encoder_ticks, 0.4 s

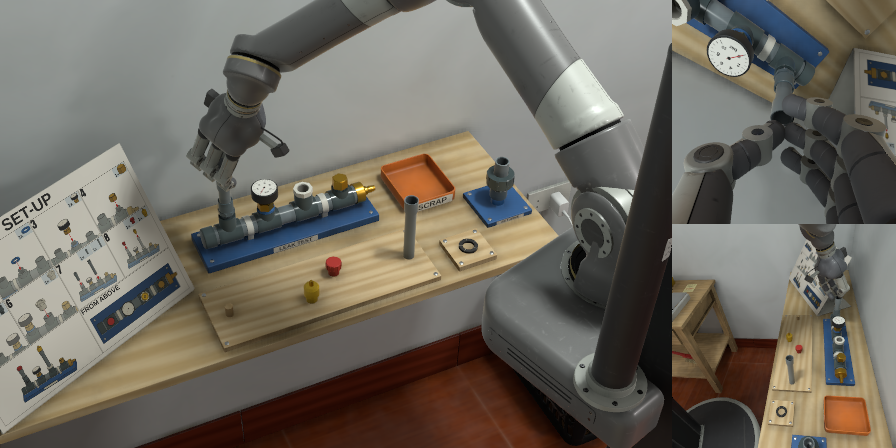R joints 8 51 34 88 -60 39 -66, 753 189 192, 35 8 -93, -27 96 -2, 0, tips 0 -11 176, 30 7 178, 0 10 179, -30 8 178. Torso joints 874. Base. Camera -484 941 1395, 56 -46 -68, -64 -77 -1
2134,2628,2438,3044,1369,2493,1297,0,0,-11,176,30,7,178,0,10,179,-30,8,178,874,0,0,2048

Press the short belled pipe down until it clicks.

2124,2647,2425,3039,1361,2476,1312,0,0,-5,173,30,4,177,0,6,178,-30,6,177,874,0,0,2048
